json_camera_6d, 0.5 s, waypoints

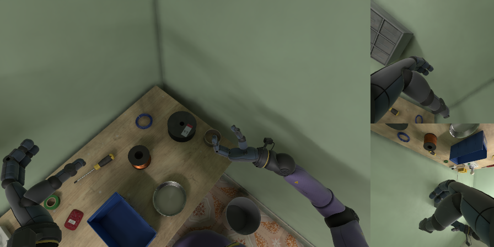R 125 37 684, -61 -75 -25, -77 50 39, 55, tips 17 5 106, 26 75 107, 7 75 107. L -235 59 383, 30 -74 60, 95 25 -16, 83, tips 17 11 104, 26 -92 107, 7 -92 107. Camera 1049, 3 -46 -89
{"right": {"position": [0.125, 0.037, 0.684], "rotation": [0.171, -0.434, 0.884, -0.774, 0.496, 0.393], "gripper": 0.055, "thumb": [0.017, 0.005, 0.106], "index": [0.026, 0.075, 0.107], "middle": [0.007, 0.075, 0.107]}, "left": {"position": [-0.235, 0.059, 0.383], "rotation": [0.032, -0.624, -0.781, 0.954, 0.253, -0.162], "gripper": 0.083, "thumb": [0.017, 0.011, 0.104], "index": [0.026, -0.092, 0.107], "middle": [0.007, -0.092, 0.107]}}

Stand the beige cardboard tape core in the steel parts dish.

{"right": {"position": [0.138, -0.010, 0.754], "rotation": [-0.497, 0.478, 0.725, -0.801, 0.070, -0.595], "gripper": 0.055, "thumb": [0.017, 0.004, 0.106], "index": [0.026, 0.075, 0.107], "middle": [0.007, 0.075, 0.107]}, "left": {"position": [-0.235, 0.059, 0.383], "rotation": [0.033, -0.624, -0.781, 0.954, 0.253, -0.162], "gripper": 0.083, "thumb": [0.017, 0.011, 0.104], "index": [0.026, -0.092, 0.107], "middle": [0.007, -0.092, 0.107]}}
